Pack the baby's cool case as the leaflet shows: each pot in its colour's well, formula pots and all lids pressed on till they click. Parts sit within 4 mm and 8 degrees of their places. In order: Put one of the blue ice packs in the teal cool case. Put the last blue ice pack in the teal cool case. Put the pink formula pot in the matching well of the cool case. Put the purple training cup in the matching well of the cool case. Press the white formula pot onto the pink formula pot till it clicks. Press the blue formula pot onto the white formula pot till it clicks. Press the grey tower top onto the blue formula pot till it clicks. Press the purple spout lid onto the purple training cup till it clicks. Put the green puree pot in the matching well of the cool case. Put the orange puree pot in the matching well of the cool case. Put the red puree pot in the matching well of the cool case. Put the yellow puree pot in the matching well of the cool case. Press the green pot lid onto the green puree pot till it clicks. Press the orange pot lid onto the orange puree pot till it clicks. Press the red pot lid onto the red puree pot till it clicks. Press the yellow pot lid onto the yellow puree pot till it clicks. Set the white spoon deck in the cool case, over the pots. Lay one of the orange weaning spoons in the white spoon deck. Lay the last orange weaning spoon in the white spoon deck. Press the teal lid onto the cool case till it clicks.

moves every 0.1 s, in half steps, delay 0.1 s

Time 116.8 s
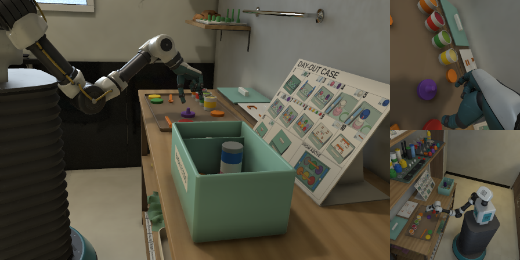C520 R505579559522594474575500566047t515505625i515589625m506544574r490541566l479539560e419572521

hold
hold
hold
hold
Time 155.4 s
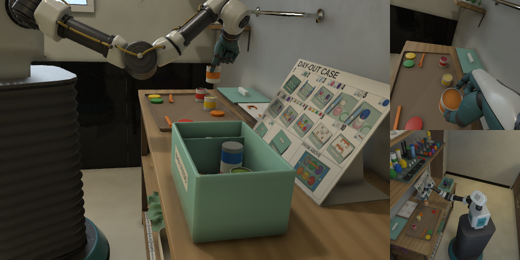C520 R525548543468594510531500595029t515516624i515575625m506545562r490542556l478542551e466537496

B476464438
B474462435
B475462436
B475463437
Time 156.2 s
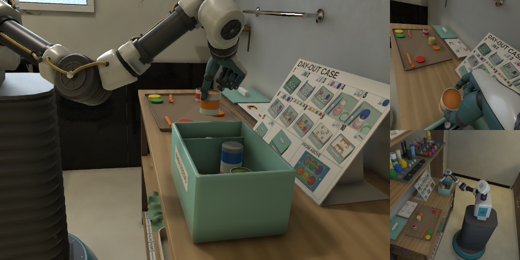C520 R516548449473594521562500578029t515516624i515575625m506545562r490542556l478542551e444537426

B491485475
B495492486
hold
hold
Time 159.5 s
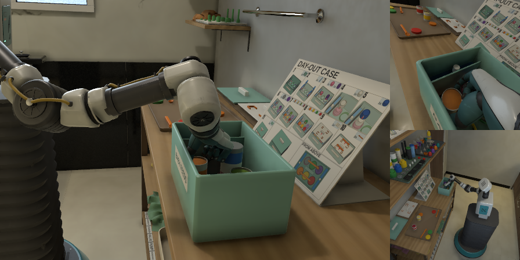C520 R510584429474594523567500574038t515510624i515583625m506543570r490541562l479540555e431549415

Rr500500502l500500502
Rr500500502
Rr500500502l501499502
R496492501l500500502
R499464502r500499501
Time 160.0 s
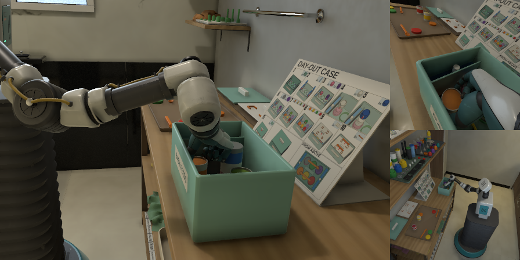C520 R510584429474594523567500574037t515511624i515583625m506543574r490541565l479539558e431549415

R499430502l500500501
R499402504
R502394508499500498500
R512410522492504494500
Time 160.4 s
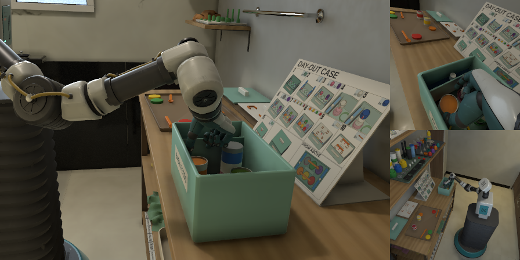C520 R510572429475594523567500574037t515511624i515583625m506543574r490540566l478539560e432546413

R523436537485508490500t500499500i500501500
R531460552479512483500
R536476556476514480500
R539486560473516478500t500499500i500501500
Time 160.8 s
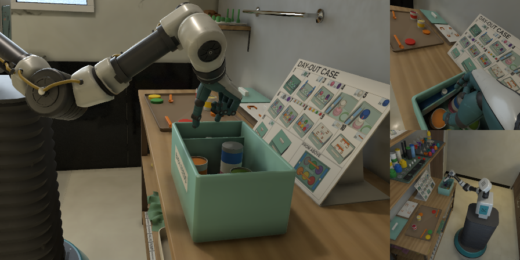C520 R516558435483597515571502570038t515510624i515583625m506543574r490540566l478539560e437544419

R542486563471516477500t500499500
R543488565471516477500t500499500i500501500
R543488567471514477500t500498500i500502500
R542490563471514477500
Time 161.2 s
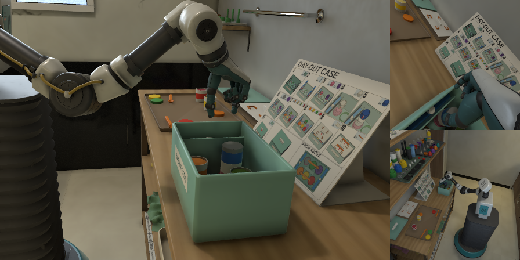C520 R525556447499600497579503561039t515509624i515584625m506543574r490540566l478539560e441547438

R542492561471516477500
R536500554471516477500
R529512546473514478500
R522546533484508486500
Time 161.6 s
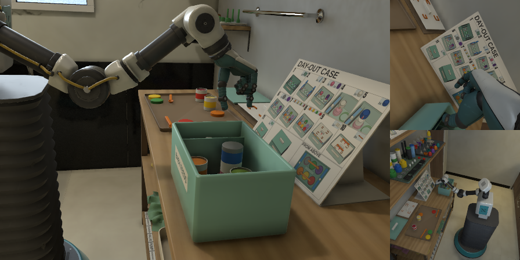C520 R535555458512596476586502551041t515508624i515586625m506543574r490540566l478539560e441547457

R517576524492502494500
R508582512
R502562506
R497532503
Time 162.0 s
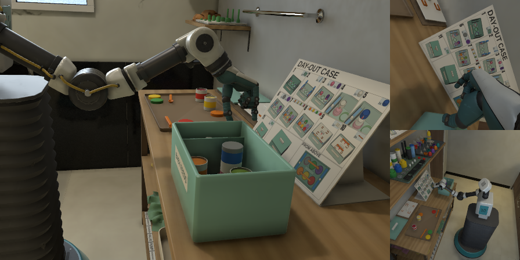C520 R539568463517593468588500548042t515508624i515586625m506543574r490540566l478539560e438551463

R497508503
hold
hold
hold
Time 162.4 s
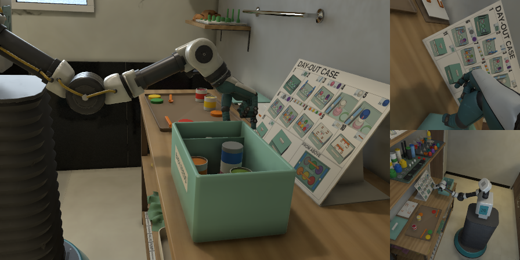C520 R539573464517593468588500548042t515508624i515586625m506543574r490540566l478539560e437553463

B502506507
B505516520
B508527535
B510537549
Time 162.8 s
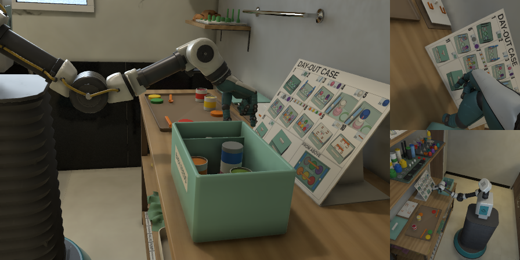C520 R540573474518593470586500551042t515508624i515586625m506543574r490540566l478539560e437553468

B512547560
B514554568
B514557573
R497496497 B514558576
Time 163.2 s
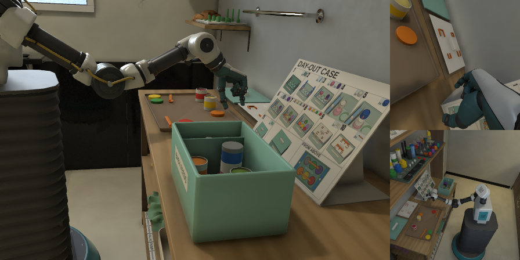C520 R540573530524593473575500566042t515508624i515586625m506543574r490540566l478539560e440553503

B514557574
B514554570
B512548563
B510540553
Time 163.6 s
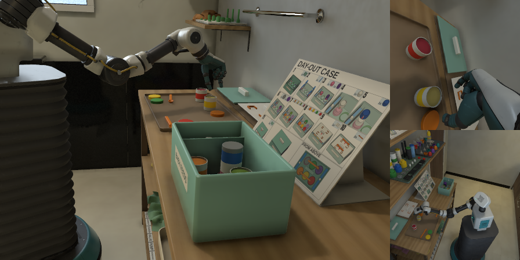C520 R527573593529593478560500580042t515508624i515586625m506543574r490540566l478539560e435553545

B508531539
B506520526
B503508511
hold
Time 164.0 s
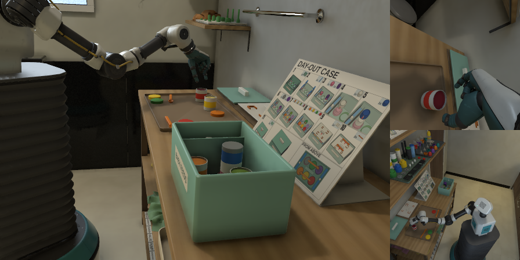C520 R515573623531593481551500586042t515508624i515586625m506543574r490540566l478539560e428553569

hold
hold
hold
hold
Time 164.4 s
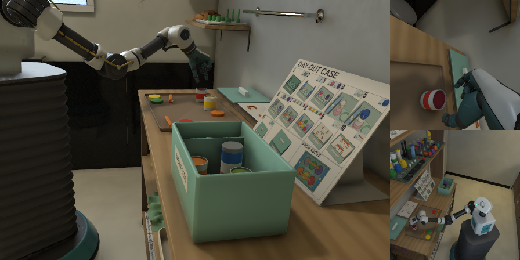C520 R516573622531593482551500586042t515508624i515586625m506543574r490540566l478539560e428553570

R496518501
R499540498500502500500
R499550496
R499538498
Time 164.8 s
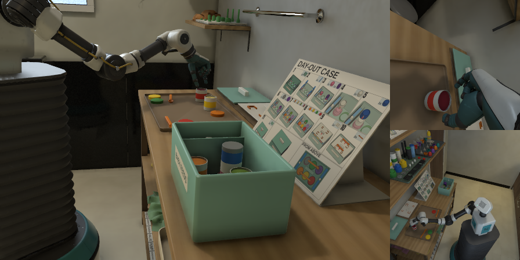C520 R516579622530593481552500586042t515508624i515586625m506543574r490540566l478539560e427555569

R496530501
R496522501
R496510501
hold
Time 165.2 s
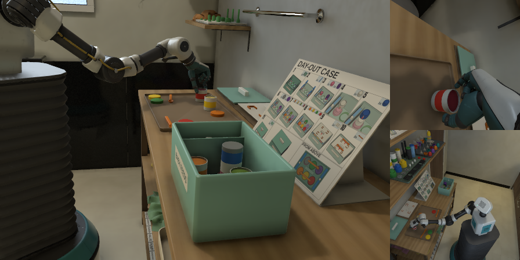C520 R516585622531593481552500586042t515508624i515586625m506543574r490540566l478539560e426556568

hold
Rt499506500i500494500
Rt499512500i500488500
Rt500512500i500488500
Rt500510500i500489500
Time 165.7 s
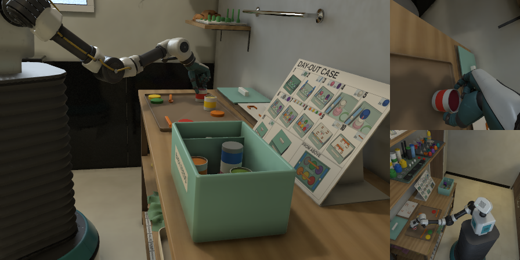C520 R516585622531593481552500586033t514513624i515580626m506543574r490540566l478539560e426557568

Rt501501499i501496499
Rt501507499i501490498m500500497r500501498l501501498
Rt501515497i502484496r500500497
Ri502485497m500500497r500500497l501500497
Rt501519497i502483497m500500497r500500497l501500497
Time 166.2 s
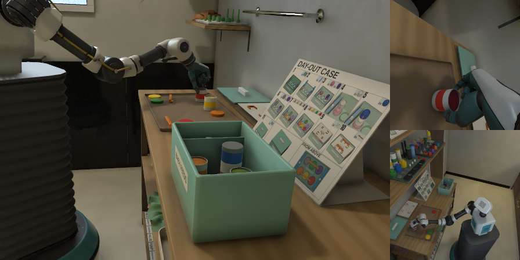C520 R516586622531593481552500586028t515515624i515575625m506543572r490540564l479540558e426557568

Rm500500497r500500497
Rm500500497r500500497l500500498
Rm500500497r500500497l500500498
hold
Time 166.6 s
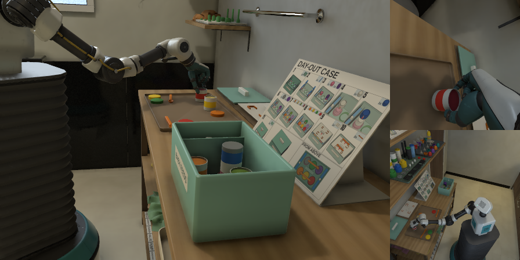C520 R516585622531593481552500586028t515516624i515575625m506543567r490540560l479540554e426557568

R498492499m500500497r500501498l500501498
R498480499
R499464496
R507446479500506500500m500501498r499501498l500501499
R513436457500514500500
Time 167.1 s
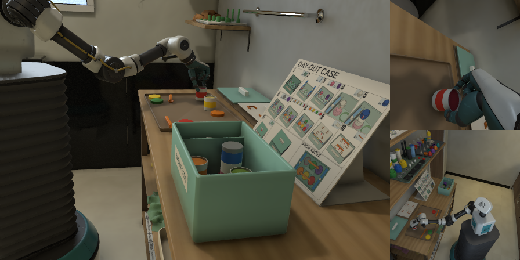C520 R516583622531593481552500586028t515516624i515575625m506543564r490541558l479541552e426556568

R523430433500522500500
R529432417500526500500m500501500r500502499l500501499
R533434410500528500500
R534436406500530500500
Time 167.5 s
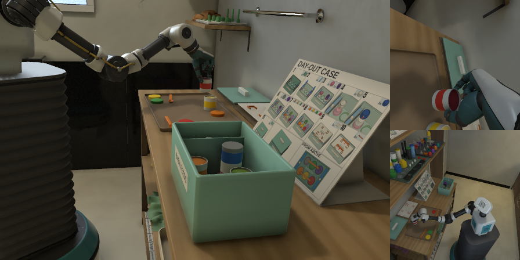C520 R521570609528593478563500578028t515516624i515575625m506545563r490542556l478542551e431555564

R534440406498532501500
R535444401498532499500
R535450401499532498500
R536456399500532500500
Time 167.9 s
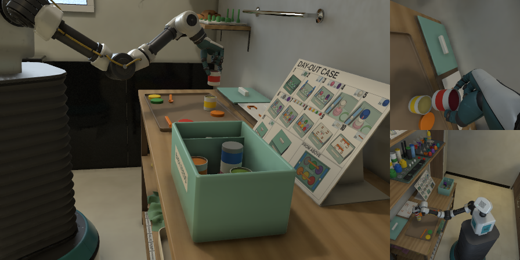C520 R529558589522593472579500562029t515516624i515575625m506545563r490543556l478542551e439551556

R536460397500532500500
R536466397498532501500
R537472394498534501500
R539476394499534498500
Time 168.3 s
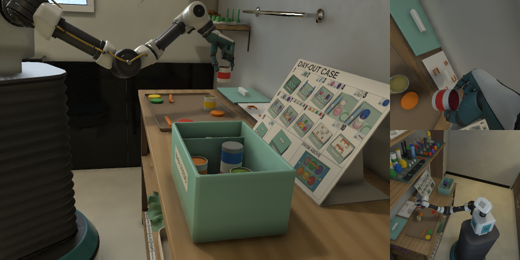C520 R536551567515593467591500542029t515516624i515575625m506545563r490543556l478542551e446547545

R538482396499534498500
R536486399500532500500
R530490413500528500500
R520494436498520499500
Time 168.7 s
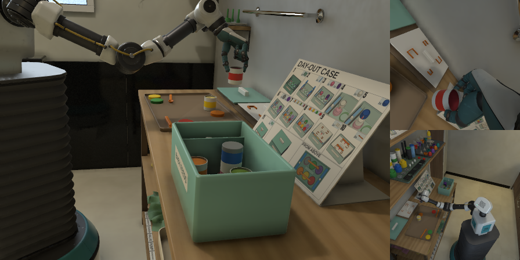C520 R545548545506593465598500518029t515516624i515575625m506545563r490543556l478542551e452540536

R509496464498512499500
hold
hold
hold
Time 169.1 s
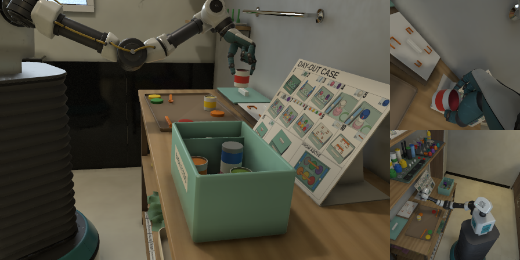C520 R548548536503593464600500508029t515516624i515575625m506545563r490543556l478542551e453538534

hold
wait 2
R497494503
hold
R496494501
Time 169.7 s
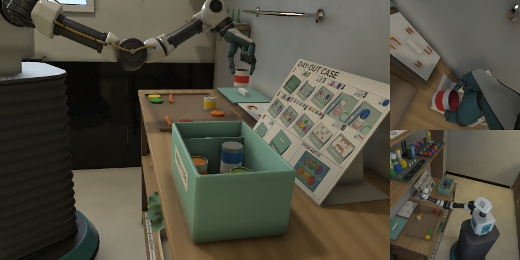C520 R548548536503593464600500509029t515516624i515575625m506545563r490543556l478542551e453538534

hold
hold
B499498497
B498494487
B495487473
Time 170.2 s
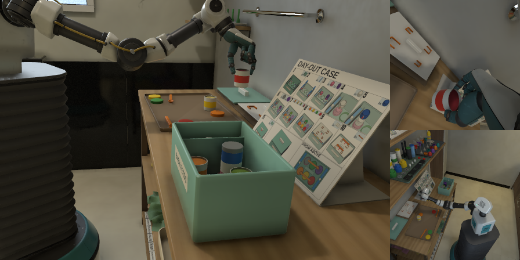C520 R548548536503593464600500508029t515516624i515575625m506545563r490543556l478542551e453538533

B493481458
R498498492 B490475446
B488470435
B486468429
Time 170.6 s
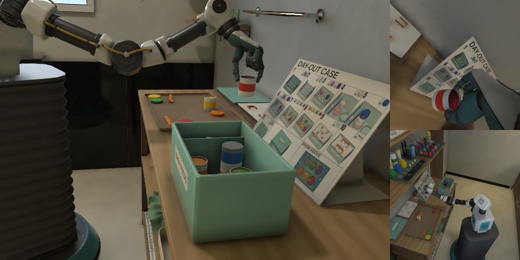C520 R547548499498593464600500495029t515516624i515575625m506545563r490543556l478542551e453538513

B485466424
B485466424
B486467427
B487470433
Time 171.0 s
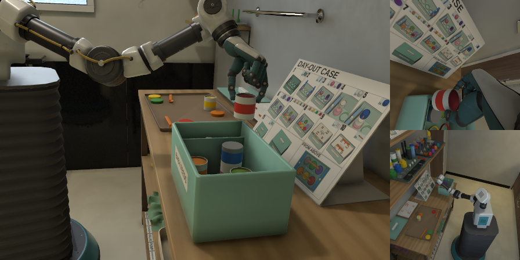C520 R535548440490593465596500473029t515516624i515575625m506545563r490543556l478542551e447538475

B489474442
B492479454
B495485467
B497492481
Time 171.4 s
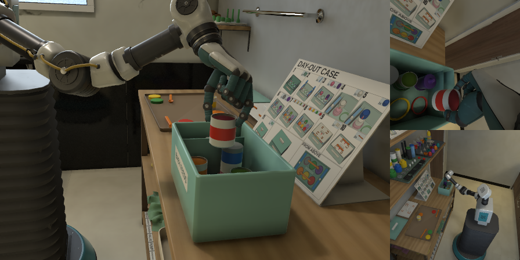C520 R519548400485593467591500458029t515516624i515575625m506545563r490543556l478542551e437538447

hold
hold
hold
hold
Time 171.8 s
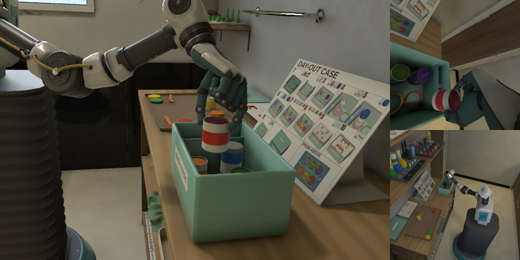C520 R517547396484593467590500457029t515516624i515575625m506545563r490543556l478542551e435538442

hold
hold
hold
hold
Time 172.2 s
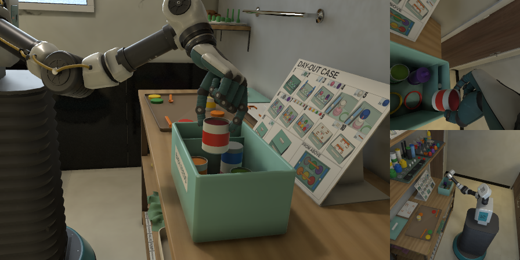C520 R517548395484593467590500457029t515516624i515575625m506545563r490543556l478542551e434538442

R498524501502500499500
R498556499502498499500
R498584499
R498592501
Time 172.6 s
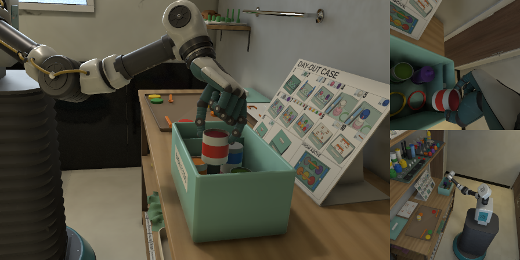C520 R517556395484593468590501457029t515516624i515575625m506545563r490543556l478542551e433540441

R497594503502500499500
R497588503
R497570503
R496550501
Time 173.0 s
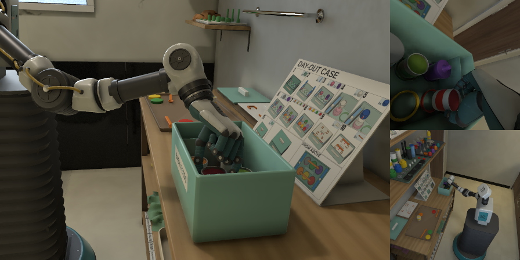C520 R517576396484594469590501457029t515516624i515575625m506545563r490543556l478542551e428548441

R498534501
R496526501
R497512503
hold
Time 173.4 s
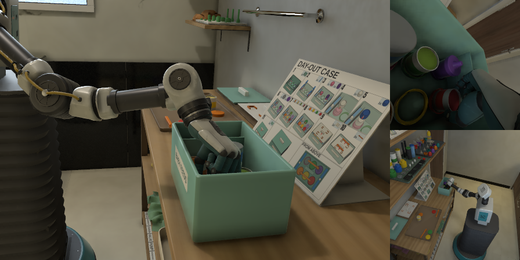C520 R517584395484594469590501457029t515516624i515575625m506545563r490543556l478542551e426551442

hold
Rt500514498i501487498
Rt500505500i500495500
Rt500499500i500501500
Rt500497500i500503500
Rt500495500i500505500
